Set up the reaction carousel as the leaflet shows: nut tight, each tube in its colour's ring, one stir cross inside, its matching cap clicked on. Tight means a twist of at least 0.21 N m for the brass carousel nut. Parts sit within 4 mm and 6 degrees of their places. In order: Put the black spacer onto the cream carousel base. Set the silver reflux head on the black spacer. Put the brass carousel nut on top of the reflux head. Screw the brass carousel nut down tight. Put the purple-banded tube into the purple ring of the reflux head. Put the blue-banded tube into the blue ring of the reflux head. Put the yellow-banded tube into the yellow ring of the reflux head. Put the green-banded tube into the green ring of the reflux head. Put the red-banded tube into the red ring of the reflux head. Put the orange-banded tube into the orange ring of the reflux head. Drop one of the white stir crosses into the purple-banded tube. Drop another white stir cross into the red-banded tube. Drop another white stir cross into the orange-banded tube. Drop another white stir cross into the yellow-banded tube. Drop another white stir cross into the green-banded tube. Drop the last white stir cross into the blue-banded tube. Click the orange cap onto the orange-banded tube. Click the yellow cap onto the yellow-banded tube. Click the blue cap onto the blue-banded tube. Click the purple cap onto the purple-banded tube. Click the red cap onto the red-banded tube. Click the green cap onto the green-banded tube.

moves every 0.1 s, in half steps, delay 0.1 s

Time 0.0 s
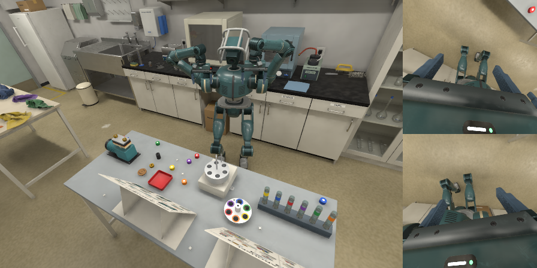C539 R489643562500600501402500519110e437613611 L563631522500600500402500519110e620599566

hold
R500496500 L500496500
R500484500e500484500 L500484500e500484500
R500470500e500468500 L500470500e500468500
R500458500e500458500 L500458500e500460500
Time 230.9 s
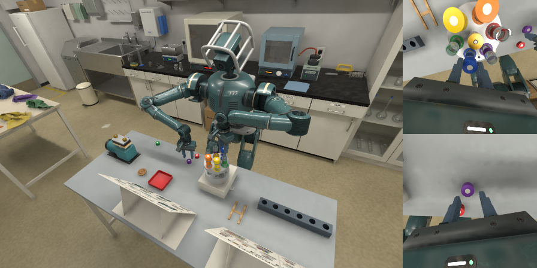C539 R460727472500600500403500525041e403651516 L512677433500600500449500586030e582621405

hold
hold
hold
R500518492 L500506500
R500534484 L500512500
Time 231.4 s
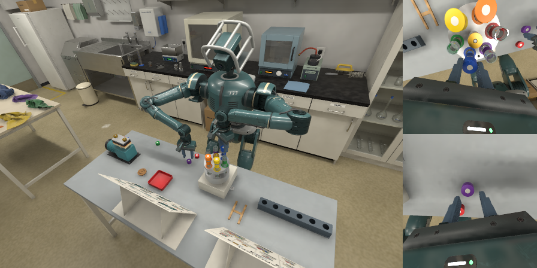C539 R460727472500600500403500525041e403650516 L512676433500600500449500586030e583620405

R500538488 L500512500
R500532496 L500506500
R500520500
hold
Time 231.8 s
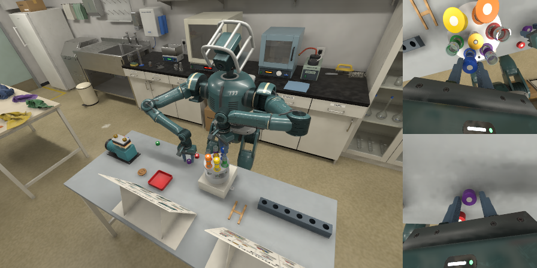C539 R460735470500600501403500525041e404654514 L512678433500600500449500586030e582621405

hold
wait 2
R500500500500500500460 L500500500500500500511
hold
hold
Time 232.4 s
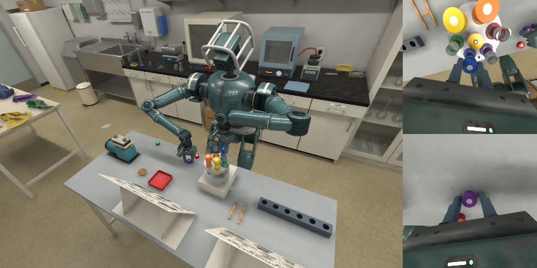C539 R460735470500600500403500525041e405655514 L512678433500600500449500586038e582621405

hold
hold
hold
hold
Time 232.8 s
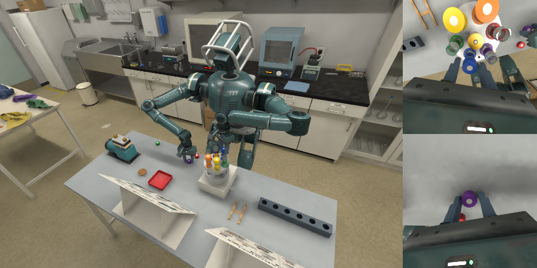C539 R460735470500600500403500525034e405655514 L512678433500600500449500586041e582621405

hold
R500496500 L500496500
R502474500 L500478500
R504446498500498500500 L500458494500496500500
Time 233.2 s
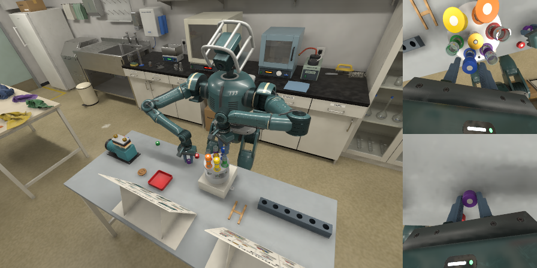C539 R460735470500600500403500525030e405655514 L512678433500600500449500586041e582621405

R510420492500494500500 L511448474500484500500
R516404486500492500500 L521448453500472500500
R527400481500492500500 L530458433500466500500
R537404475500492500500 L534470421500464500500e548494511
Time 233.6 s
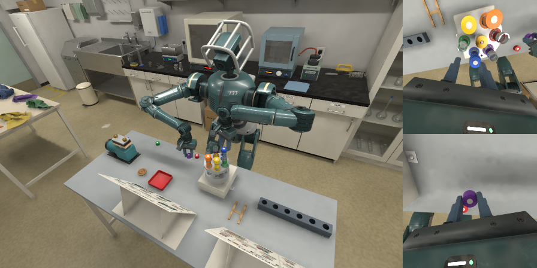C539 R462719468500600500402500521030e403647513 L515667427500600500440500580041e587617406

R547410467502492500500 L534478415500462500500e544496511
R553414463502490500500 L534482419500464498500
R559418460500490500500 L528486435498472498500
R563424456500492500500 L519490455498480500500
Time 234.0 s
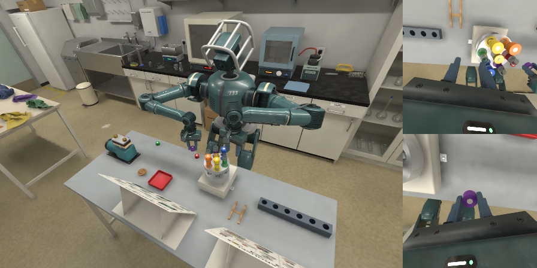C539 R472698462500600500401500514030e408638501 L522662409500600501420499560041e597617408

R565428454500492500500e550454431 L511494476
R567432452500492500500
R567432452500492500500
R569432452498490498500
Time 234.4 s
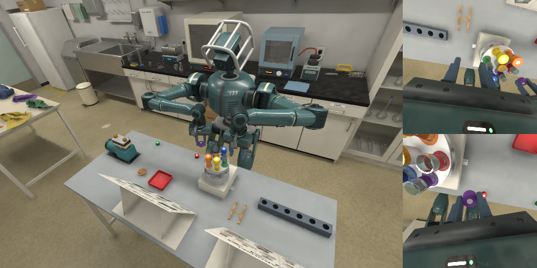C539 R488680450499600501400499507030e422626482 L525660403500600500415500553041e599617409

R567440452498490498500
R563452456498492500500
R547480467
R529504481500496500500
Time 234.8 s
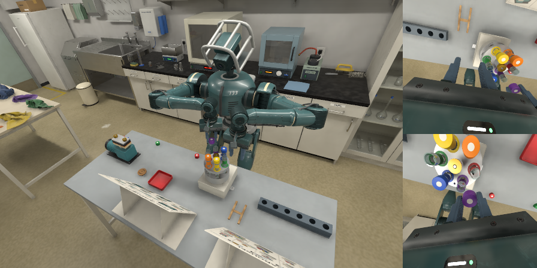C539 R501669442500600500400500501030e433621474 L524660403500600500415500553041e599617409

R512510490
hold
hold
hold
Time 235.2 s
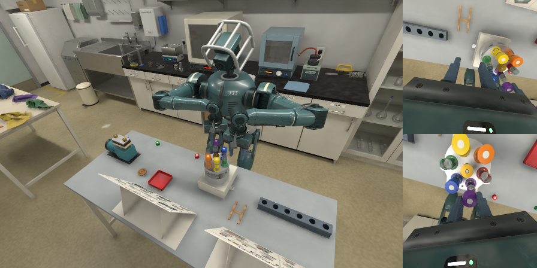C539 R505670439500600500400500499030e437622472 L524660403500600500415500553041e599617409

R496514500
R494526500
R496524500
R498518500
